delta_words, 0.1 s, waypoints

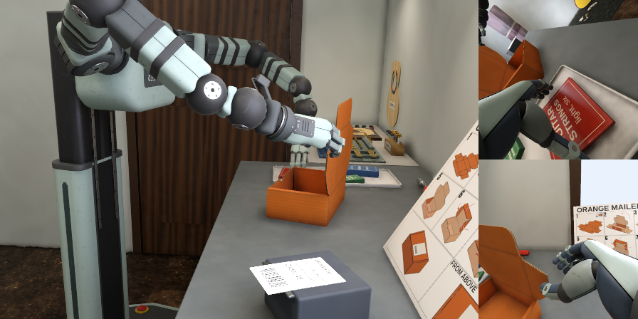R 160 189 876, 31 57 76, 94 -8 -33, 36, tips 12 15 104, 17 64 105, 3 64 105, -11 64 102. L 175 375 1325, 0 100 0, 22 0 97, 81, tips 13 25 94, 18 -103 95, 3 -103 96, -10 -104 93. Base. Camera 390, 0 25 97, 100 -1 0

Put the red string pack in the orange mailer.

R right 0t500500500m500499500r500500500 L down 11 tipright 1t499500501i500501500m500500501r500500500 B500500500
